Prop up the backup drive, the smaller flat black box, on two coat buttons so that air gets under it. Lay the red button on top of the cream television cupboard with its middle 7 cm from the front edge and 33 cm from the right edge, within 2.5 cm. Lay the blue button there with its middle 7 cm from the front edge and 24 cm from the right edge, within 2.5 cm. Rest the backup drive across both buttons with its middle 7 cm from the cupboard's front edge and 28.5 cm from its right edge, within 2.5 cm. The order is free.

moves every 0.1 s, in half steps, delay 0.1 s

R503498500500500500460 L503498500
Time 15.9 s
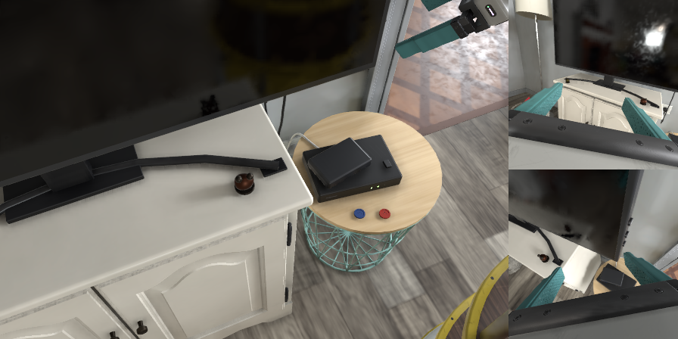C555 R559622400442573536549496587110e612498331 L519631240421507561562514577110e574539184

R504512505498498501460
R506532513497498503460
R510558523495496504500
R514578531494494505460
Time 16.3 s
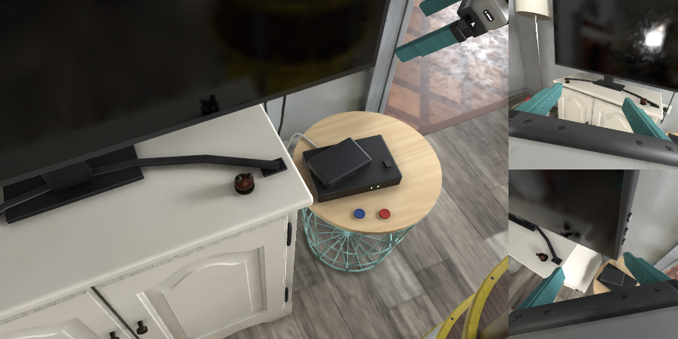C555 R559630403440573533548499588087e609501342 L519630240421507561562514577110e574539184

R516590534494494505468
R519594531494494505500
R520596525494494505500
R523598523495496504500e501584608
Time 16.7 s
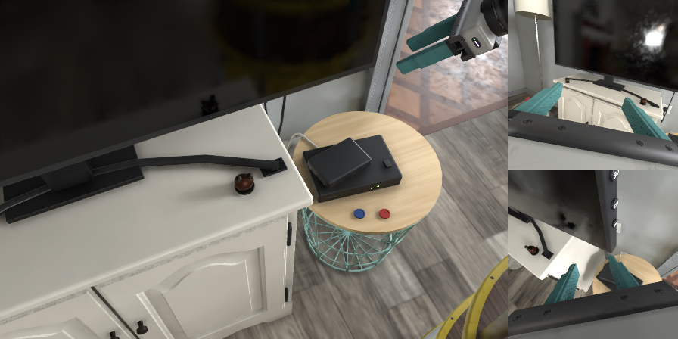C555 R563651410436572526543505590055e606517370 L519630241421507561562514577110e574539184

R523598517e505588597
R522600513498498501500
R519600507 L502500499
R520600501502500499500
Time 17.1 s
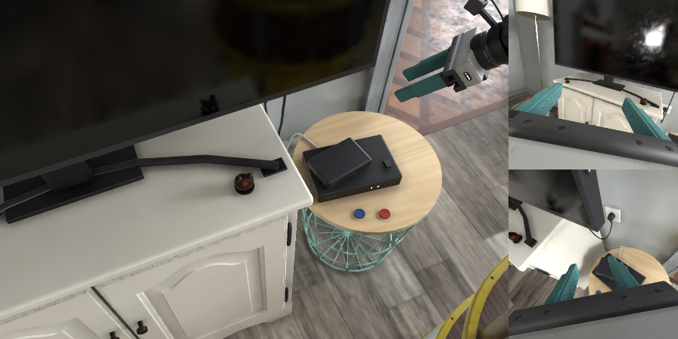C555 R567673413434572524541507591055e607537390 L519631241421507562562514577110e574539184

R518600493503502497500
R518602487503504497500e494604553
R515600484503506497500e495608546
R514600480503506497500e492608539
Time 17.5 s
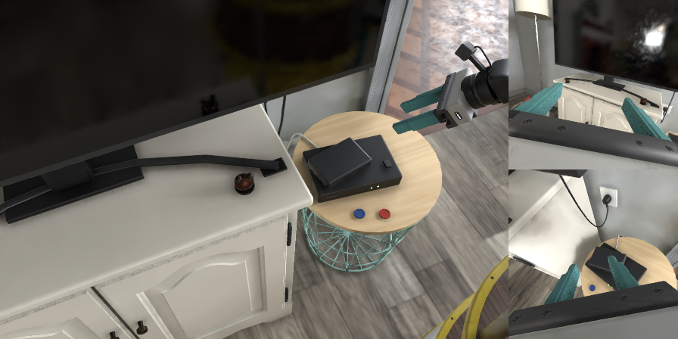C555 R570694411436572526543505590055e606554399 L519631241421507562562514577110e574539184

R511600477503506497500e489612530
R513600475503508497500e491612524
R512598474503508497500e493612517
R512598474503508497500
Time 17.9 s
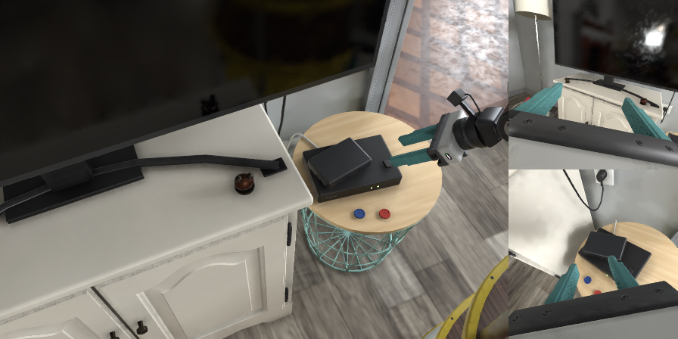C555 R573719406439573531548502588055e605585407 L519631241421507561562514577110e574539184

R512598474502506499500
R512598474502506499500
R513596473502508499500
R512592474502508499500
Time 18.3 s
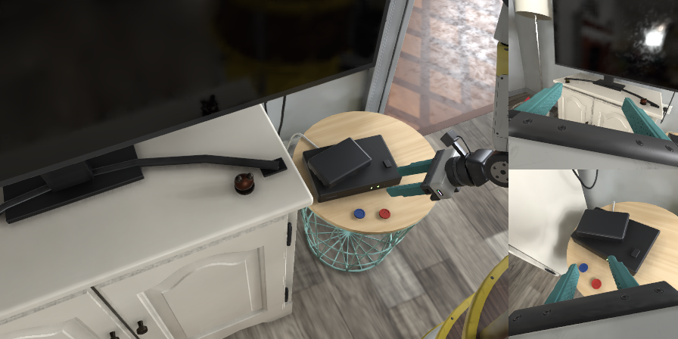C555 R575741400441573535552501585055e604610406 L519631241421507561562514577110e574539184

R510578478502506499500
R507558483502504499500e508560485
R505534490
R503512495500502500500
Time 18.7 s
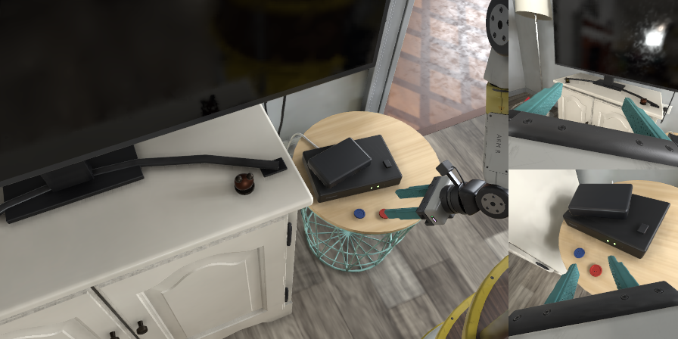C555 R576755397443573538555500584055e606624403 L519631241421507561562514577110e574539184

hold
hold
R501498502
hold
hold
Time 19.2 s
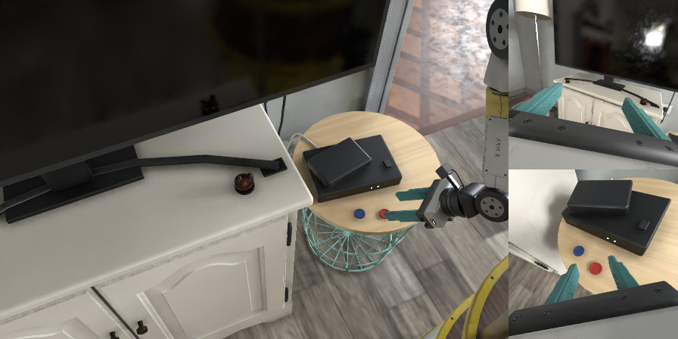C555 R576755396443573538555500583055e606625403 L519631241421507561562514577110e574539184

R503496500
hold
hold
R500502500
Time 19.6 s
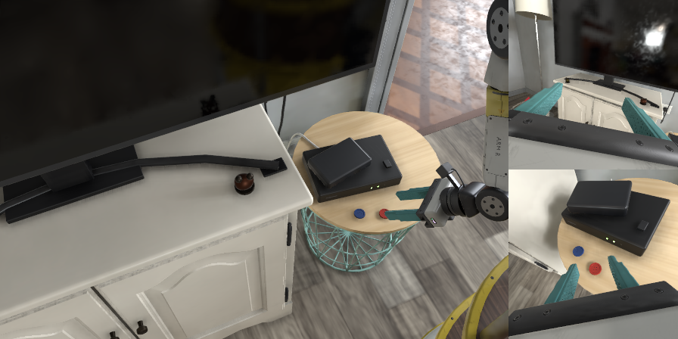C555 R577755397443573538555500583055e606624403 L519631241421507561562514577110e574539184

R495512504
R490526506
R485536510
R484540512
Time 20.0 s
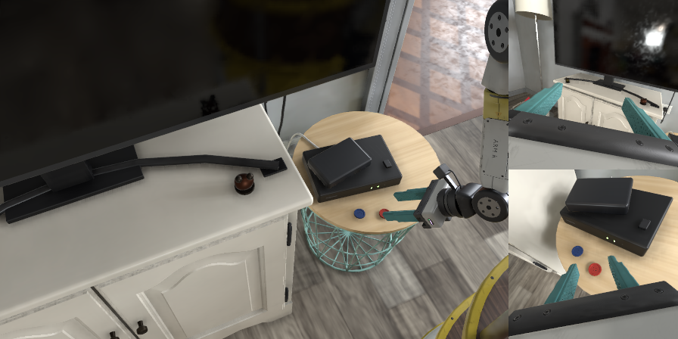C555 R575759398443573538555500583055e605628401 L519631241421507561562514577110e574539184

R487534509
R491524505
R495512504
hold
